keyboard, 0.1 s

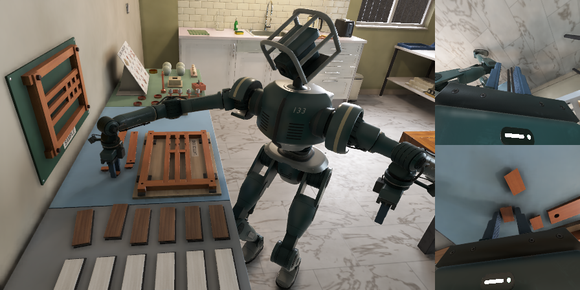R -382 697 945, 0 100 0, 9 0 100, 32. L 510 581 619, 0 100 0, -66 0 -75, 28. Base. Camera 712, 2 50 86, 100 -5 0

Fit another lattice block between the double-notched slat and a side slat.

R> x19
